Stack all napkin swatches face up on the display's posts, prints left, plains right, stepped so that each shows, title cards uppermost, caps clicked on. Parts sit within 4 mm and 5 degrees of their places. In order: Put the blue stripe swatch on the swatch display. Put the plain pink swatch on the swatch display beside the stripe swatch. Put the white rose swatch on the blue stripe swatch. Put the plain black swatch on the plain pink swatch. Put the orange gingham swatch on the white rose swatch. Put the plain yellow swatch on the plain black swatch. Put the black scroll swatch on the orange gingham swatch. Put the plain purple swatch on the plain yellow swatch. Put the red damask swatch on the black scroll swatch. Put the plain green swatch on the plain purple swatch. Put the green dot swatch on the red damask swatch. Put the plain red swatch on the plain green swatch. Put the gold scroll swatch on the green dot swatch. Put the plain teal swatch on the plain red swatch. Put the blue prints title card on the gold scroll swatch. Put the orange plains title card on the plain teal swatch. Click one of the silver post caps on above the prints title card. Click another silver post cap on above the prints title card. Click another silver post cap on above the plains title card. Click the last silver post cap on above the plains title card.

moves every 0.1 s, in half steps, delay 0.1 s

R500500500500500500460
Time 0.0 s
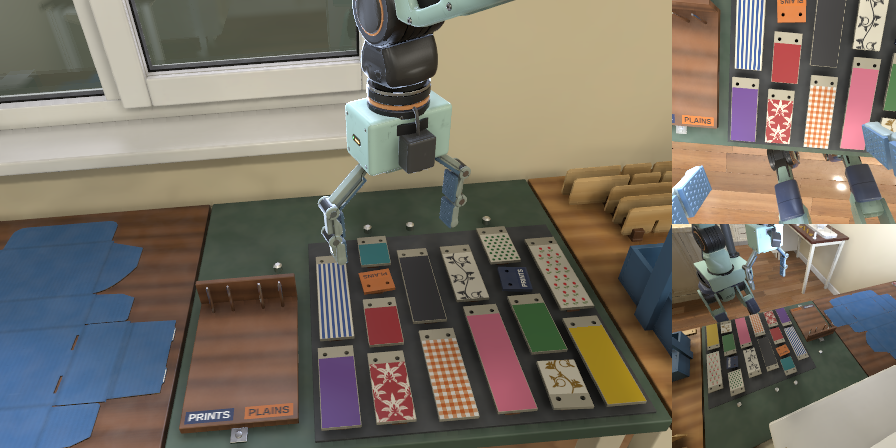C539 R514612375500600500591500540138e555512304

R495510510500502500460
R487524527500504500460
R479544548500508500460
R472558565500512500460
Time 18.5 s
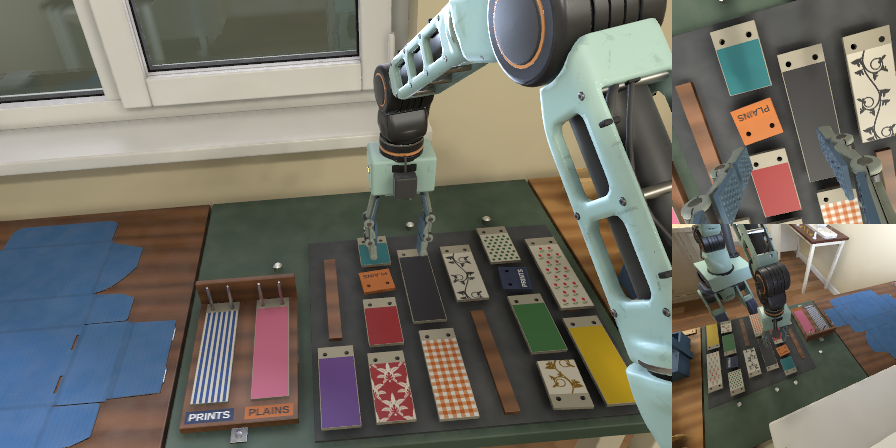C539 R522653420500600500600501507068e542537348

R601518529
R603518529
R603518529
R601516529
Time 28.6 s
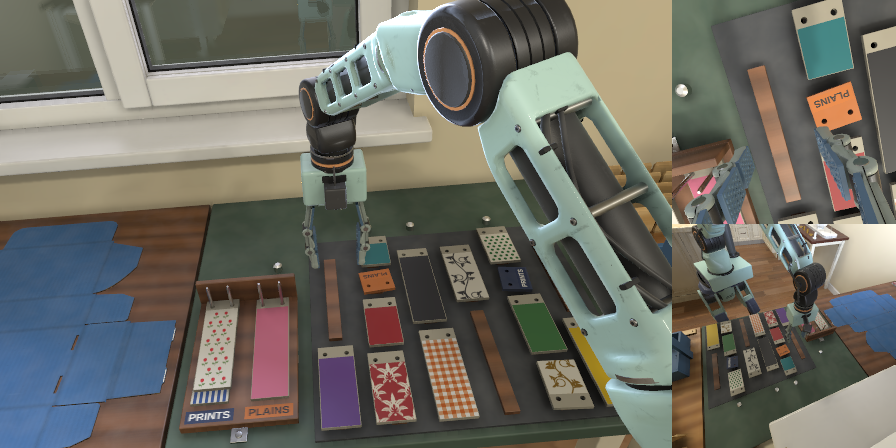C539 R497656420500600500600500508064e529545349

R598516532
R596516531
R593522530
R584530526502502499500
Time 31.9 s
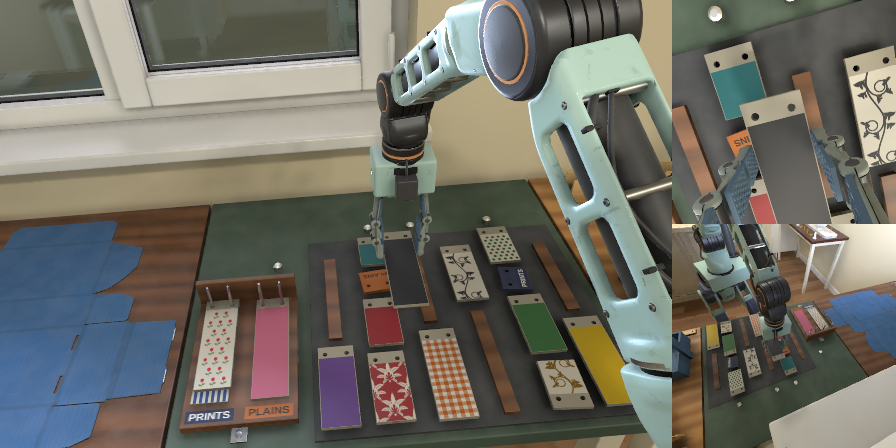C539 R518657425500600501600500507055e539541352

R405494456
R402496455
R402498455
R403498457
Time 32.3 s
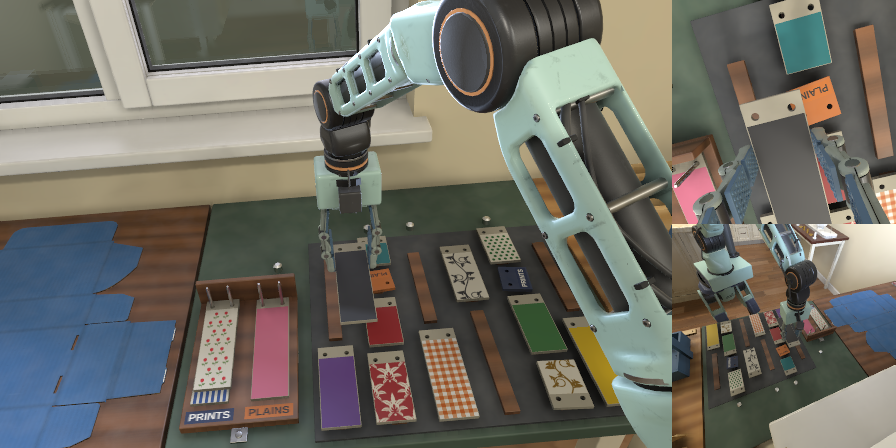C539 R497655415501600500600499507055e530541346

R405498456499500503500
R407500456
R414502460
R434506470
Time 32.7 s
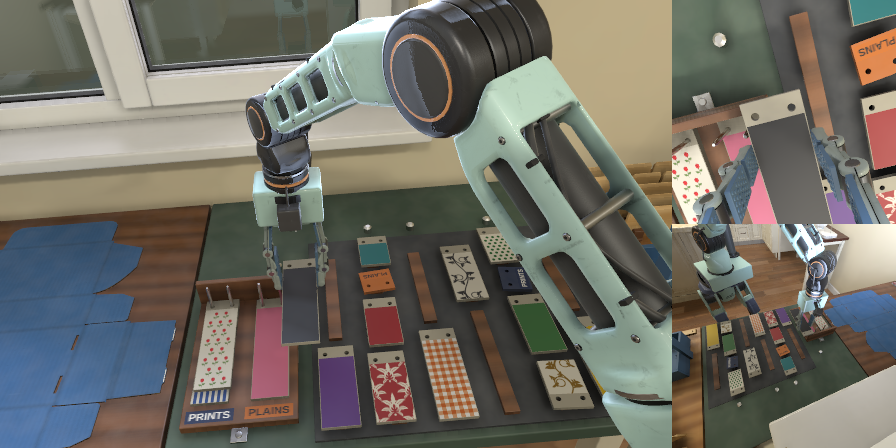C539 R476655406500600500600500507055e520543342

R461510481
R481508491
hold
R500500500
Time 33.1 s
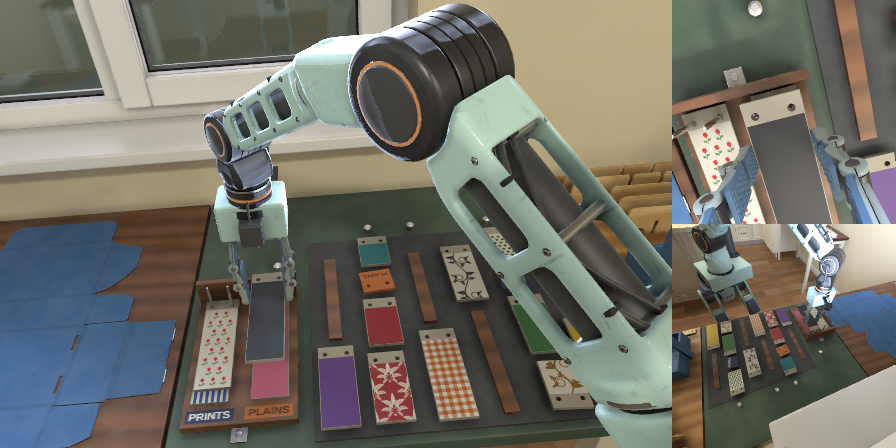C539 R465656401500600500600500507055e515546340

hold
hold
R500502500
R501504502
R501508502
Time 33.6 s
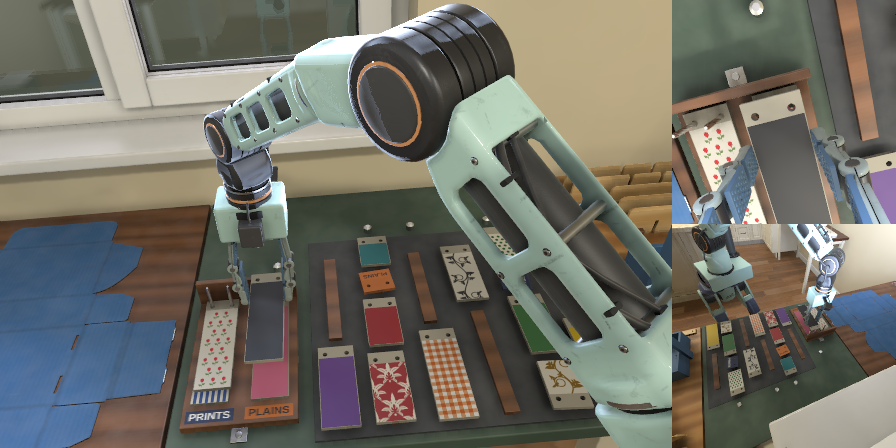C539 R465657401500600500600500507055e515546341

R501510502
R500510500
R500508500
hold
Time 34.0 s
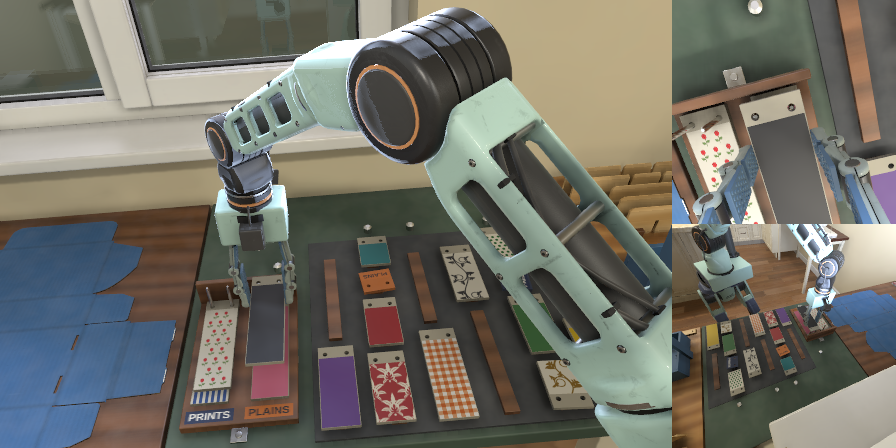C539 R465658401500600500600500507055e515547341

hold
hold
R499516503
R500534500
